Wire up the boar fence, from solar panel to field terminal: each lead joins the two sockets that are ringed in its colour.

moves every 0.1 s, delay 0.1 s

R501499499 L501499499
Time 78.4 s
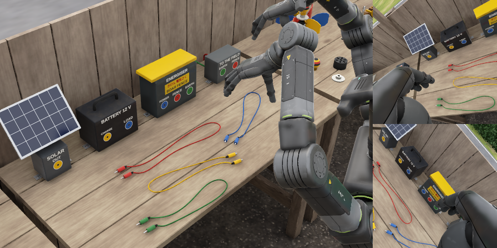C538 R565693602500600500409500541096t515488623i521606624m504606625r487607622l472604602e639696620 L541693528500600500591500459096t515512623i521394624m504394625r487393622l472396602e560689453

Lm500502500
Li498500500m500519499r500511501l500502501
Li496500500m500544485r500542494l502524507
Li495500500m501555462r502564467l506554496
Lm502542456r503552448l507562468
Li498500500m502519468r502525456l504538454
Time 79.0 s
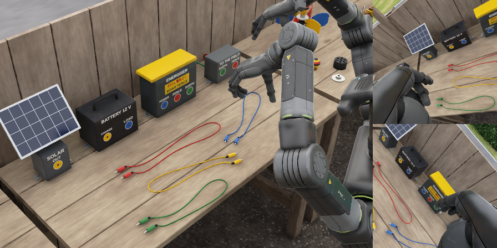C538 R565693602500600500409500541096t515488623i521606624m504606625r487607622l472604602e639696620 L541693528500600500591500459077t515512623i517395624m505447600r488449604l476436606e560689454

Lm501504487l502512462
Lm501501494r500500495l500500484
Lm500500495r500499495l501500494
Rm500498500 Ll500500498
Ri498500500m500481499r500489501l500498501 Lm500500498
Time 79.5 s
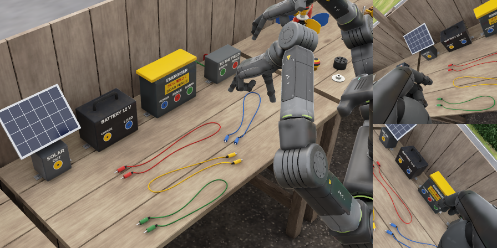C538 R565693602500600500409500541096t515488623i521606624m504606625r487607622l472604602e639696620 L541693528500600500591500459072t515512623i516395624m506456575r490460568l479462560e560689454

Ri496500500m500456485r500458494l502476507
Ri495500500m502444462r502436467l506446496
Rm502458456r503448447l507439468
Ri498500500m502482468r502476456l504462454
Rl502488463
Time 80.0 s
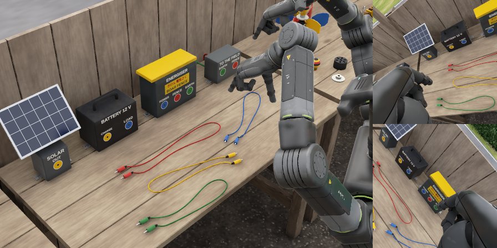C538 R565693602500600500409500541072t515488623i516604624m506545585r490540581l478542587e639696620 L541693528500600500591500459072t515512623i516395624m506456574r490460566l478461560e560689454

Rm500499494l500500483
Ri500499500m500500496r500501495l501500494
Rt500506501i499494501 L501504501t500494501i500505501
Rt500511501i499489501m500500498 L500513504501501500500t500489501i500511501
Rt500512501i500485498 L500523509502503500500t500489501i500511501
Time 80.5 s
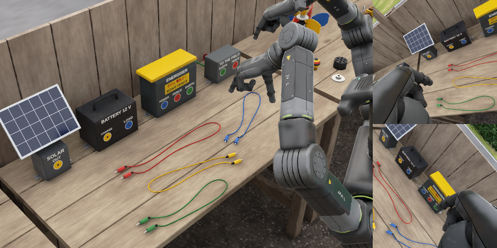C538 R565693602500600500409500541066t515491624i515601625m506544575r490540567l479539560e639696620 L541694529500600500591500459067t515509624i516398625m506456574r490460566l478461560e560689454

Rt500511499i500486493 L499530512503504499500t500489500i499512496
Rt500511494i500487486 L499535514504505499500t500489494i500513487
Rt500513486i501489485 L499540516504506498500t500488486i501514483e483517493
Rt500511484i501490490 L499543517505508498500t500489483i501511487e482519493
Rt501509488i502490496 L499544518505509498500t501492487i501510494e481521494
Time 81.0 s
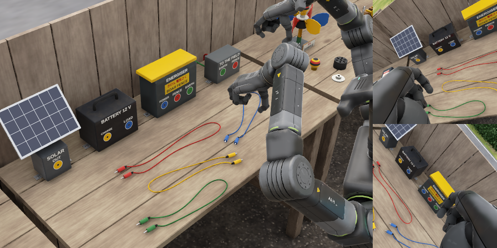C538 R565693602500600500409500541034t516512615i516578610m506544574r490540566l479539559e639696620 L540710536502600505588500452035t516489616i516421611m506456574r490460566l478461560e553696451

Rt501510494i501490499 L499545518506510498500t501489494i501510499e480524495
Rt501510498i501495500 L499544518506510498500t501489498
Rt501510499i500495500 L499544518507510497500t501489500i501505500
Rt500505498i501493497m500500499r500500498l500500499 L499543518507510496500t500497500i500503499
Rt500496500i500497500m501500500r500500499l500500501 L499543518506511496500t500492496i502512494m500500498r500500498l501499498
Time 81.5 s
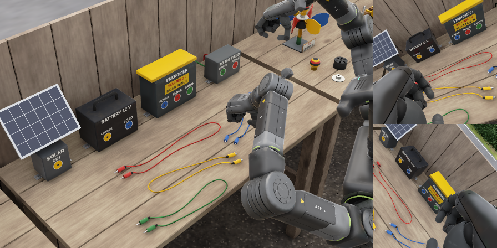C538 R565693602500600500409500541014t517526606i517567608m506543574r490540566l479539559e639696620 L540732546508599514579503438015t517474607i517433608m506456574r490460566l478461560e544707449

Rt500499500r500499500l500500501 L499543518506511497500t500503500i500502500m500500501r500500499l501500500e483529500
Rt501501501m500500501r500500501l500500501 L499543518506511496500t501499500m500500501e485528500
L499544518506511496500t501497500i500502501m499500500l500500501e486528501
Rt500505499i501495498m499500500l500500499 L499544518506510496500t501485494i502513493m500500497r500499498l500499498
Rt500502500i500501500 L499544518506510496500t500498500i500501500m500499500r500500501l500499500
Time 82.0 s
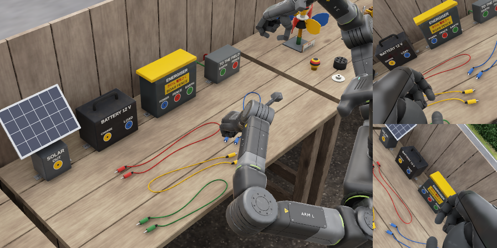C538 R565693602500600500409500541012t518527607i517565608m506543574r490540566l478539560e640696620 L539754555518596521566504425007t518470606i518438607m506457574r490460566l479461559e535721449

Ri500501500 L499544518505510496500t500504502i499494503m500500501r500500501l500500501
L498544519505510496500m500500502
L498543519505509496500
L499544518504508496500i500498500e492531512
L500543517503507496500e494527513
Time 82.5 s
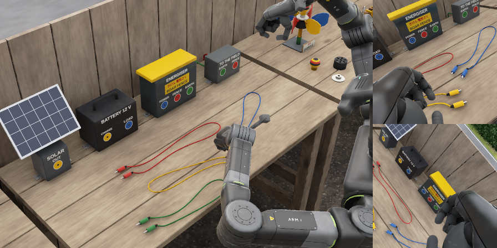C538 R565693602500600500409500541010t518529607i518565608m506543574r490540566l478539559e640696620 L539776565529593525553506415010t518471606i518436608m506457574r490460566l478461560e530738453

L499540516503505497500e495526514
L499535515502504498500e497523514
L499531513501503499500e498520513
L500523510501502500500e499514511
L500517507
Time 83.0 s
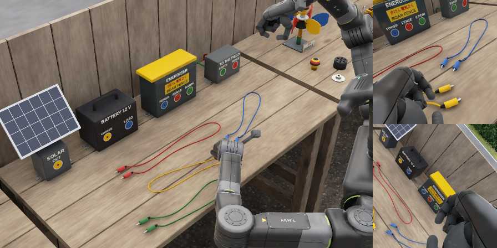C538 R565692602500600500409500541010t518529607i518565608m506543574r490540566l478539559e640696620 L538794573534591525546507412011t518471606i518435608m506457574r490460566l478461560e528749460

L501509504
L500503501
hold
hold
hold
hold
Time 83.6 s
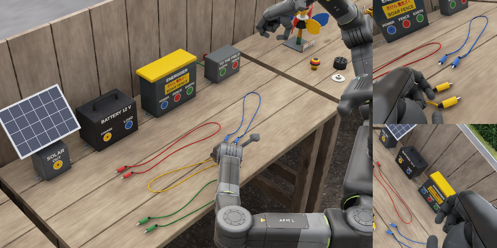C538 R565693602500600500409500541010t518529607i518565608m506543574r490540566l478539559e640696620 L538798574534591525546507411011t518471606i518435608m506457574r490460566l478461560e527752462

hold
R501498498 L501498499
L501497498
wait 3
L504503504
L507506509500501500500
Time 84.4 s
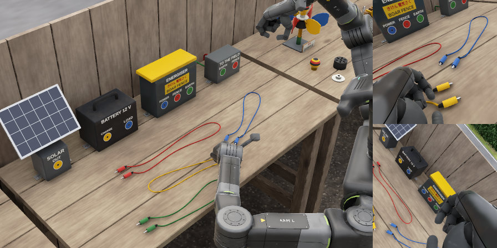C538 R565692602500600500409500541010t518529607i518565608m506543574r490540566l478539559e639696620 L538798574534591525546507412011t518471606i518435608m506457574r490460566l478461560e527752461

L510511513500502499500
L511514514
L508517509501501500500
L504516504
L501513500
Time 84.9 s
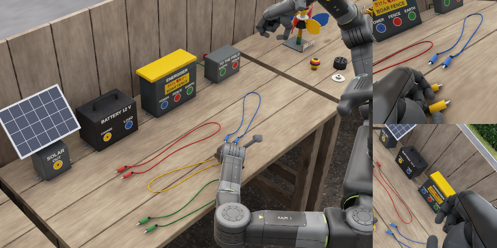C538 R565692602500600500409500541010t518529607i518565608m506543574r490540566l478539559e639696619 L542804580535590525544507411011t518471606i518435608m506457574r490460566l478461560e527756467

L501509499
Li499499501
hold
hold
Lt498501502
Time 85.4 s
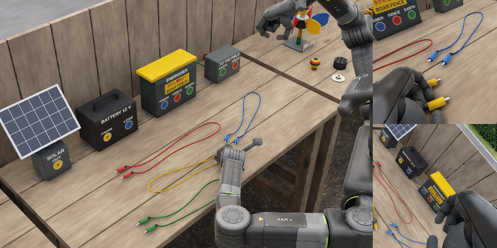C538 R565692601500600500409500541010t518529607i518565608m506543574r490540566l478539559e639696620 L542806580535590525544508411010t519470605i517435608m506457574r490460566l478461560e528758467

hold
Lt498496502i500505500
L501502499i501505500
L501501499i501505500
R501499499 Li501505500
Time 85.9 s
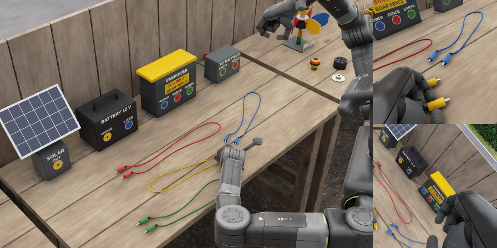C538 R565692601500600500409500541010t518529607i518565608m506543574r490540566l478539559e639696620 L542806580535590525544507411005t519467606i518439608m506457574r490460566l478461560e528758468

Lt499498501i501505500
Lt499498500i500503500
Lt499498499i500504498m500500499r500500499l500500499
Lt500494497i501508496m500500497r500500497l501500497
L500498499t500490495i502511493
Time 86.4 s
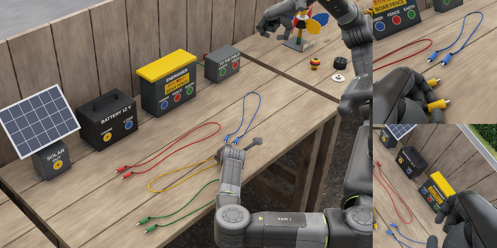C538 R566692601500600500409500541010t518529607i518565608m506543574r490540566l478539559e639696620 L542806580535590525544508411002t519466606i518443608m506457574r490460566l478461559e528758468

L499491498m500500497r500500497l501499497e500492499
L498479496500498500500i502510495m500500497r500500497l501500497
L497463493499494500500t500493497i501507497m500500497l501500498
L496452491499487499500t500496498i501505498m500500497r500500497l500500498
L494445490498480499500m500500497r500500497l500500498e502463493
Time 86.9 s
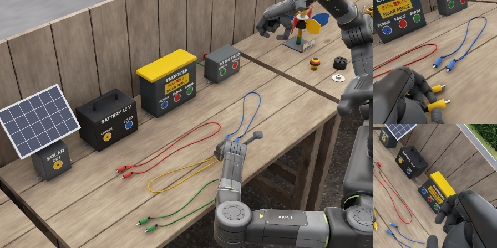C538 R566692601500600500409500541010t518529607i518565608m506543574r490540566l478539559e640696620 L541797578534590526549506413001t518466606i519444608m506456569r490460561l479461555e527753466

L494447491498475498500t500495498i501506497m500500497l500500498e504461497
L494448491498472498500t500493497i501507496m500500497r500499497l500499498e506462501
L495452492498471497500t500492496i501508495m500500497e508464505
L496454492498471497500i502509495m500499498l500499499e510463509
R501499499 L497457493498471497500t501490495i502510495r500499499l500499499
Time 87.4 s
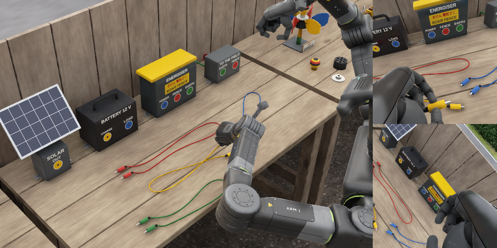C538 R566692601500600500409500541010t518529607i518565608m506543574r490540566l478539559e640696619 L538772575524590536581502442001t518466606i518444608m507456564r490459557l478459552e530735465

L497459493498470497500m500499499
L496460493499470497500i502510494r500498499l500499499
L495460492499471497500
L493462489499471497500e517469513
L490466485499471497500t500493496i500507496e517471509
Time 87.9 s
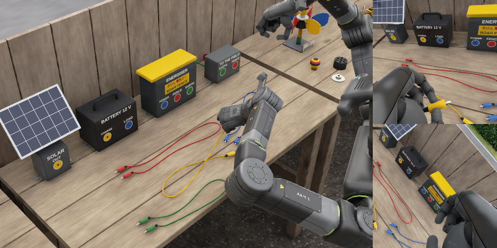C538 R566692602500600500409500541010t518529607i518565608m506543574r490540566l478539559e639696619 L535753572509590542599496488002t518466606i520444608m507455563r490458556l478458551e536719471

L485473479500470497500t500492496i500508496r499499500
L481480474500470497500t500493496i501507496
L477491471501470497500t500496498i501504498
L476500470501471497500t500495497i501505497
L474507469501471497500t500496498
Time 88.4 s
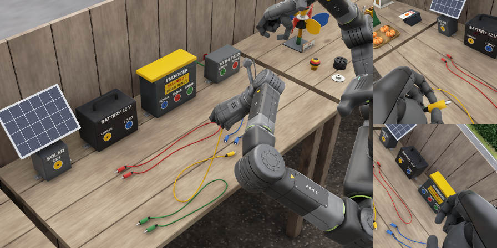C538 R566692601500600500409500541010t518529607i518565608m506543574r490540566l478539559e639696619 L525743561492590543592490537002t518466606i519444608m507455563r490457556l478458551e542709473

L474510468501471497500e500499495
L473512467502471497500e503494493
L472512465502471498500e506490491
L471513463502472498500e505492490
L468515461502473498500e500499489
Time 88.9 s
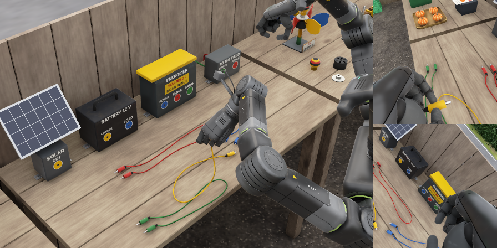C538 R566692601500600500409500541010t518529607i518565608m506543574r490540566l478539559e639696619 L511749545476590538563485576002t518466606i518444608m507455563r490457556l478458551e542708469

L470514464502478499500
L476511471501486499500
L486506481500493500500
L494502491500497500500
hold
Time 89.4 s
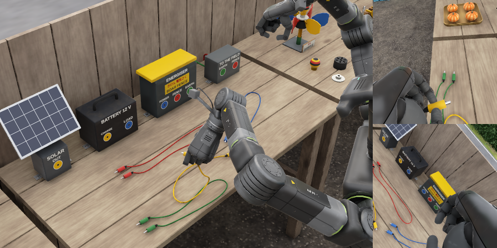C538 R565692601500600500409500541010t518529607i518565608m506543574r490540566l478539559e639696619 L499754532468589532540482590002t518466606i518444608m507455563r490457556l478458551e541709464

hold
hold
hold
hold
B503503497
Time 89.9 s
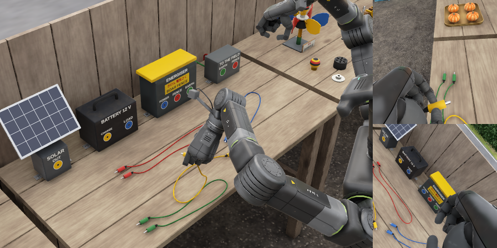C538 R566692601500600500409500541010t518529607i518565608m506543574r490540566l478539559e639696619 L499754532468589532540482590002t518466606i518444608m507455563r490457556l478458551e541709463

B510510489
B519519478
B529527467
B537534459
B543540453
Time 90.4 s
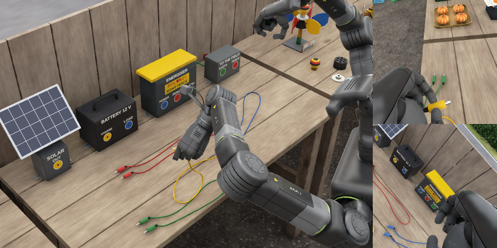C538 R563692603500600500411500546010t518529607i518565608m506543574r490540566l478539559e636696616 L492754537470589534545482588002t518466606i518444608m507455563r490457556l478458551e529709466

B547543448
B549544446
B549545445
B546543449
B542539453
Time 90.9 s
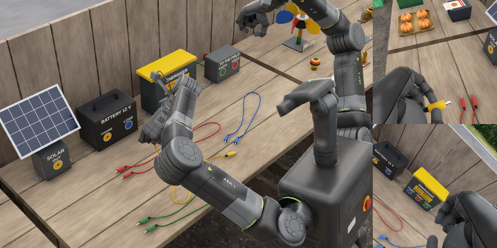C538 R548693609500600500423500563010t518529607i518565608m506543574r490540566l478539559e626696608 L466755559478589539562482576002t518466606i518444608m507455563r490457556l478458551e493709480

B537534459
B529527467
B520519477
B511510487
hold
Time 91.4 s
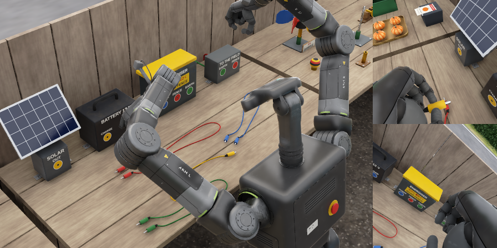C538 R540692614500600500431501572010t518529607i518565608m506543574r490540566l478539559e617696603 L452755574483589542571482568002t518466606i518444608m507455563r490457556l478458551e467709494

hold
hold
hold
hold
hold
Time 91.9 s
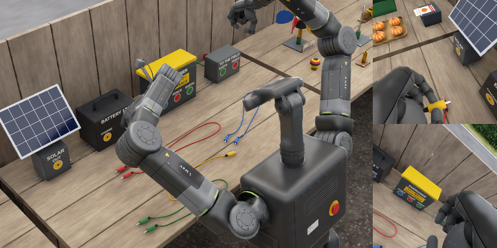C538 R542692614500600500431500572010t518529607i518565608m506543574r490540566l478539559e617696603 L453754575482589542571482568002t518466606i518444608m507455563r490457556l478458551e466709495

hold
hold
L498511502
R500499499 L494525505501500499500
L488545510503500497500
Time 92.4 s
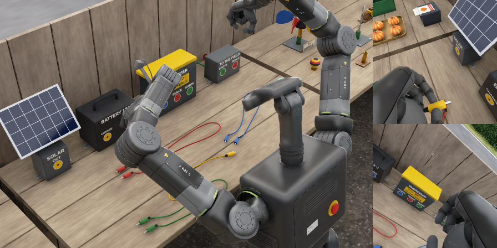C538 R541692614500600500431500572010t518529607i518565608m506543574r490540566l478539559e617696603 L453755575482589542571482568002t518466606i518444608m507455563r490457556l478458551e466710496

L485556513506500494500e485529505
L483563515508500492500e484534506
L482561517508500492500t501494497e486534506
L479552519506500495500t501493497i501507497
L478543521504500498500t501492496i501508496
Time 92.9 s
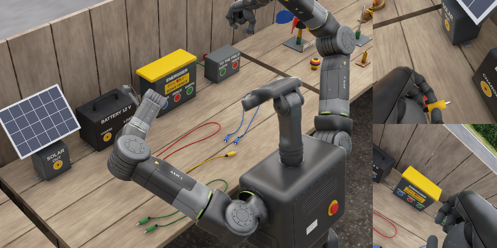C538 R541692614500600500431500572010t518529607i518565608m506543574r490540566l478539559e616696603 L446782582491587549569469566002t518466606i518444608m507455563r490457556l478458551e459724499

L482527518t501491495i502508495
L488513513t501490495i502509495
L494502506500500500500i502510494
L498499501t501493496i501507496
Lt500495498i500504498
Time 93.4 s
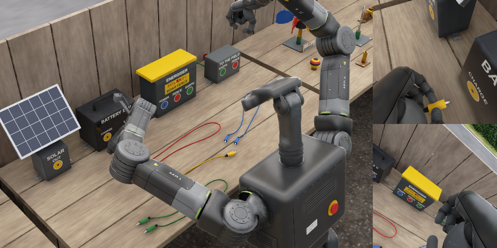C538 R541692614500600500431500572010t518529607i518565608m506543574r490540566l478539559e616696603 L438795590493585552568466565002t518466606i519444608m507455563r490457556l478458551e459733505

L500499499i501504498
hold
L497499502
L493499507
L489499511
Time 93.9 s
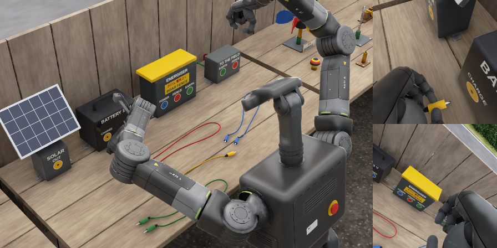C538 R541692614500600500431500572010t518529607i518565608m506543574r490540566l478539559e616696603 L437795591493585552568466565002t518466606i519444608m507455563r490457556l478458551e459733505

L486499512
L488498510
L491499507
L494498505
L495498505
